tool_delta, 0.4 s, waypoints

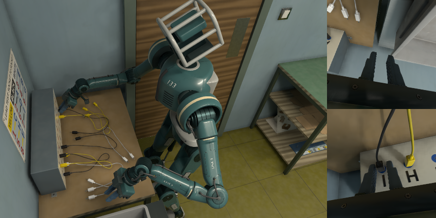R -504 1113 1077, -63 75 -21, 32 1 -95, 22. L -140 1014 507, -64 73 -21, 32 0 -95, 22. Base. Camera 1176, 6 70 71, 100 -8 0

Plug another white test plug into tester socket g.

R489499470500500500500 L500500500 B500500500
